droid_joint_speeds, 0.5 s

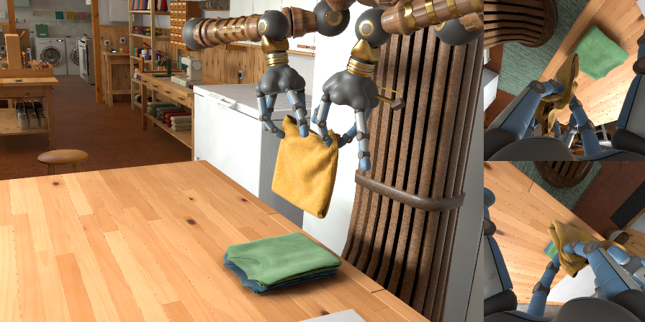R joints 33 81 -89 129 84 -82 21, 469 33 1147, -3 24 -97, 27 94 22, 195, tips 0 -142 158, 12 -1 176, 0 120 173, -12 1 175. L joints 69 105 -101 143 93 -55 -35, 446 194 1157, 4 -28 -96, 29 92 -25, 195, tips 0 151 152, 13 -1 178, 0 -121 173, -10 1 176. Torso joints 473. Base. Camera 1268 1030 1440, -53 -80 -28, -84 54 3

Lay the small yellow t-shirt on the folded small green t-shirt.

[0.00, 0.00, 0.00, 0.00, 0.00, 0.00, 0.00, 0.00, 0.000, 0.000, 0.000, 0.000, 0.000, 0.000, 0.000, 0.000, 0.000, 0.000, 0.000, 0.000, 0.00, 0.00, 0.00, 0.00, 0.00, 0.00, 0.00, 0.00, 0.000, 0.000, 0.000, 0.000, 0.000, 0.000, 0.000, 0.000, 0.000, 0.000, 0.000, 0.000, 0.000, 0.000, 0.020, 0.000]
